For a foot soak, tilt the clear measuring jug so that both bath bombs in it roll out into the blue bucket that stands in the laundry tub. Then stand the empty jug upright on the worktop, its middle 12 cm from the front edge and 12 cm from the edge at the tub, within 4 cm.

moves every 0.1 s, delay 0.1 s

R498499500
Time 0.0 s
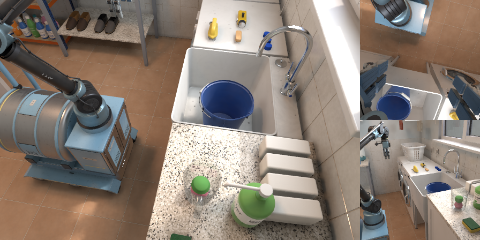C555 R440633493500600501517499598120

R499500499501501500500
R500501495502503500500
R502502486504508501500
R505504476506513502500
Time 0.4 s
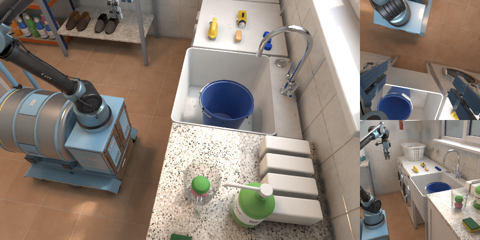C555 R440633490500600504523496597120

R507506469508516502500
R507507467508516501500
R506507467507516501500
R506506467507516501500
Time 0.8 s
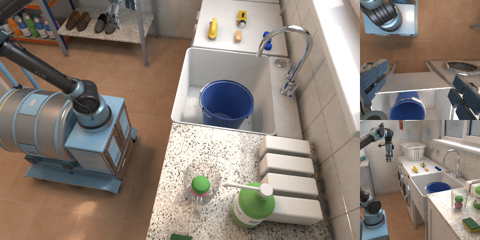C555 R444636476499599516544486588120

R506506467507515501500
R506507466506515501500
R506507466506515501500
R506507465507515501500
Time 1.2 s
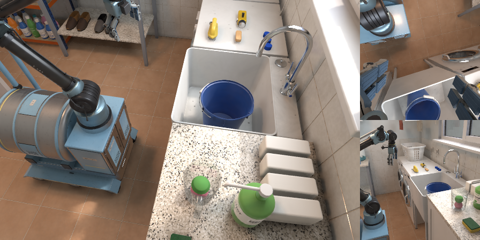C555 R446640462502596527563477574120

R506507464507515501500
R506507463507515501500
R506507463506515501500
R506508461507516501500
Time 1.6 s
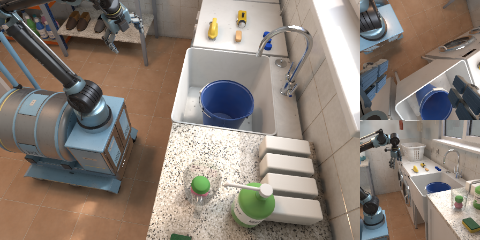C555 R449643446509592537578470556120

R506509459508517501500
R506509458508518500500
R506509456509518500500
R507509452510519500500
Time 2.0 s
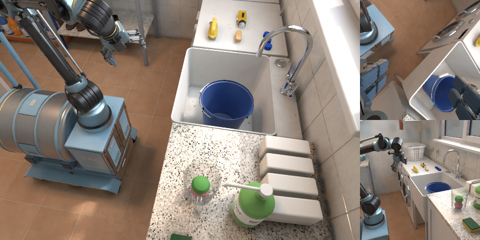C555 R452647429520587546588464530120

R507510449510521500500
R507512444512523500500
R508513439513525500497
R509514434514527499500
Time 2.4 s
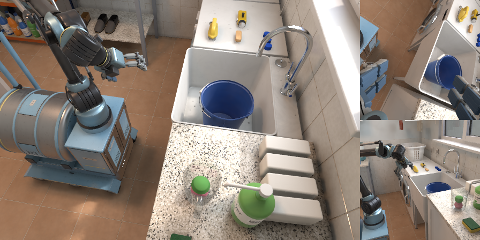C555 R455652406537577552592461492118

R509514433515527498483
R509515431515527497500
R510515431515527496473
R510514432515527495500
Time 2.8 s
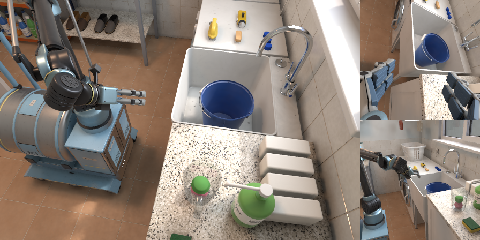C555 R458658377561563548578463449092

R511514432515527495470
R511515432515527494500
R512515432516527493472
R513515432515527492500
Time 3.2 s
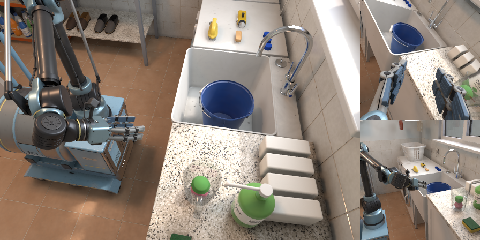C555 R463664348582546533549473417051

R514515432515526492480
R516515434514525491500
R518515436513524491497
R521514442512521491500
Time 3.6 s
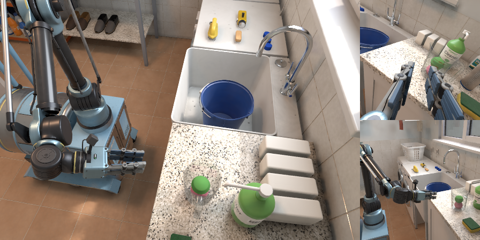C555 R469671320595530509513488402030

R523514447510519491500
R525512457508516492500
R526510467507513493500
R525507477505510495500
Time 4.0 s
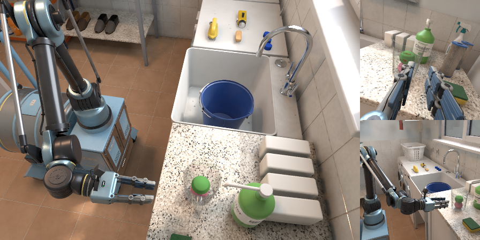C555 R478676301598518490490501400030

R522505486503507497500
R516503494
R510501498
R504500500500501500500
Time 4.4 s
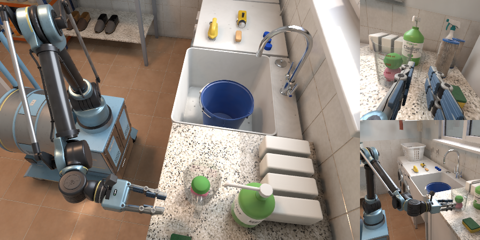C555 R485678297598516485484504401030

hold
hold
hold
hold
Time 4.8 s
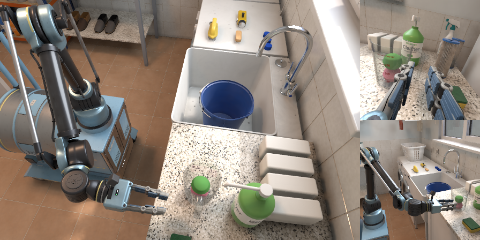C555 R485678297597516484483504401030

hold
R498498500
hold
hold
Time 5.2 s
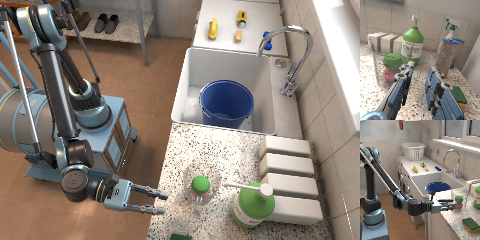C555 R485677297597516484483504401030

hold
R503502498500499499500
R508506496
R518511493500499500500
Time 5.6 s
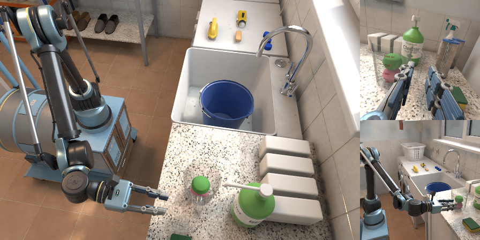C555 R487679296598515485484504401030

R526514491500498500500
R532515491
R534512492501498500500
R535509495
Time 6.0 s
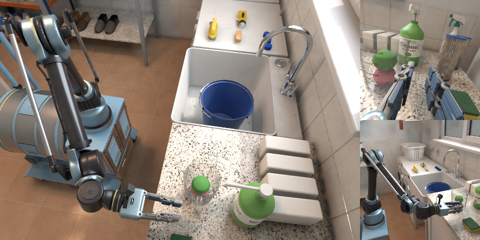C555 R500685292598515487487504401030

R532506495
R527504497
R521502498
R513501499
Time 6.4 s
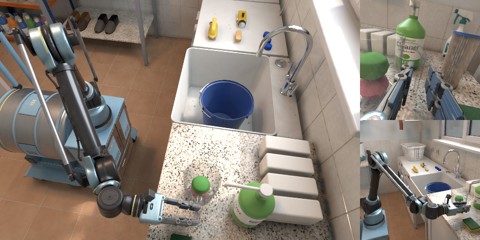C555 R512688290598516488487505401030

R507500499
hold
hold
R498499500500500500470
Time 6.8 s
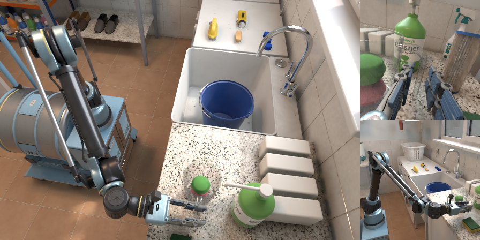C555 R514688290598516488487505401030

hold
hold
hold
hold
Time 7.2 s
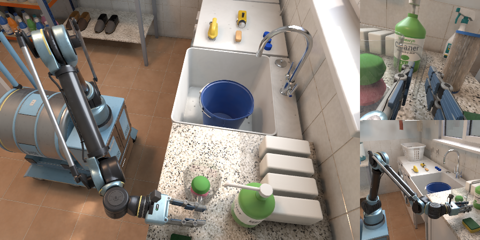C555 R514688290598516488487505401030

hold
hold
hold
hold
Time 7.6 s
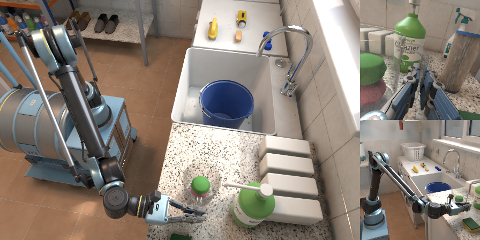C555 R514688290598516488487504401009

hold
R499496500
R499493500
R499487501
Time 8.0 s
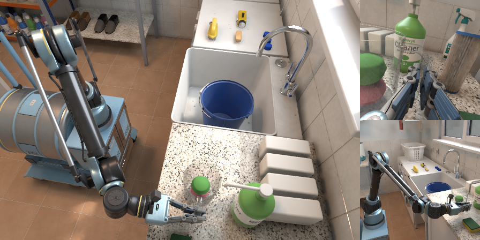C555 R514687290598516488487503401009

R499482502501500499500
R498480507
R498481515
R499484525
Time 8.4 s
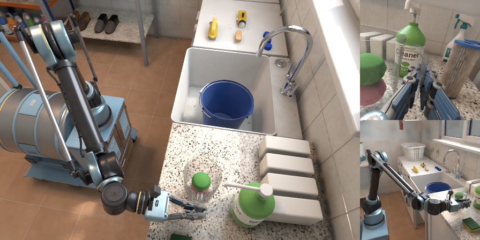C555 R514680293598516488487503401009

R500488534501499499500
R503493544501497499500
R506496551502496500500
R509497555501496500500
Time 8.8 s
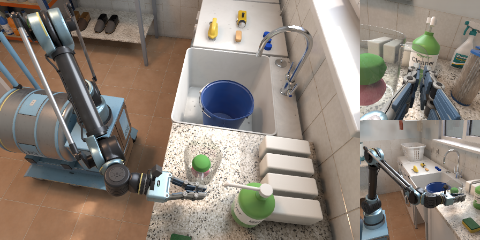C555 R517677310598515490490504401009

R512497557501495500500
R517496558499494499500
R520494557496493499500
R524491556492493500500
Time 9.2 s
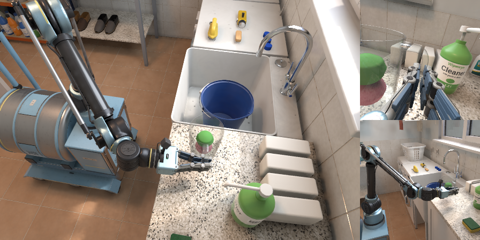C555 R524676334599515497497500400009

R528488555490493500500
R533485554487494499500
R536483553484494498500
R539484552482493498500
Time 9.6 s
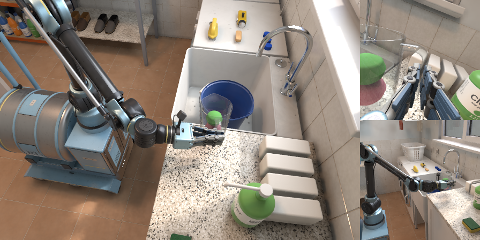C555 R539672357599515502505479402009

R542486550481493497500
R544489547481493496500
R544491544481494496500
R542492540481494496500
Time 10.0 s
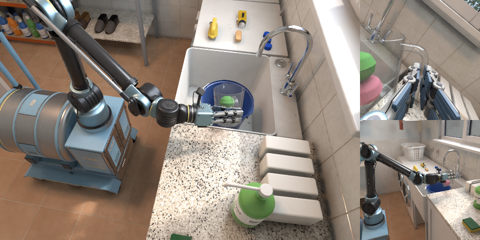C555 R558668377599513507512451414009

R538493536481495496500
R531495529483496496500
R523496523486496496500
R514496515491497497500
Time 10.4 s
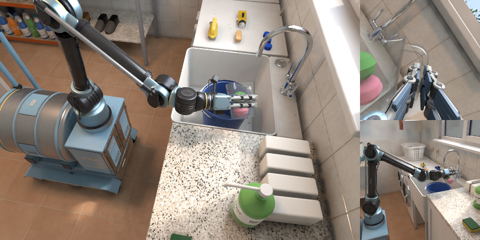C555 R572666390599511509514430430009

R508497508495498498500
R502497503498499499500
hold
hold
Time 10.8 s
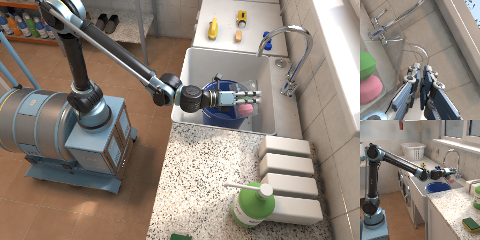C555 R574666392599510511514426434009

hold
R499498500
hold
R499497501499500500500
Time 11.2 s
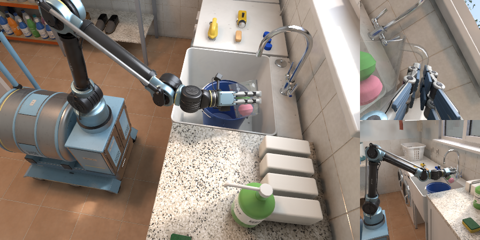C555 R574666392599510511514426434009

R498496503497500499500
R497496506493500498500
R496497511489500497500
R495497515485500496500
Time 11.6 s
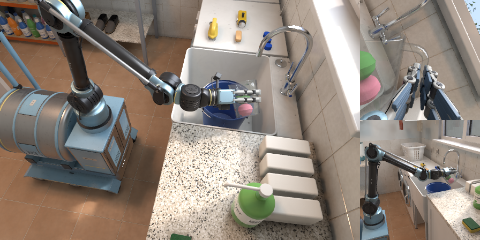C555 R573666394599509509513419442009

R494498518483500496500
R494499520483500496500
R494500522483500495500
R493501523482500495500
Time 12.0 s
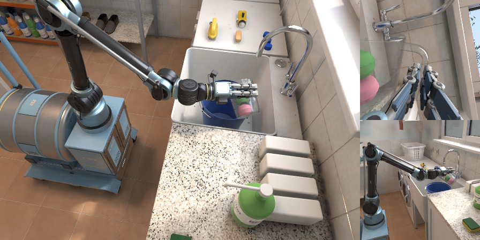C555 R572666403600505507507406465009

R492502524482499495500
R492503525482499496500
R493504526482500496500
R493506527482500495500
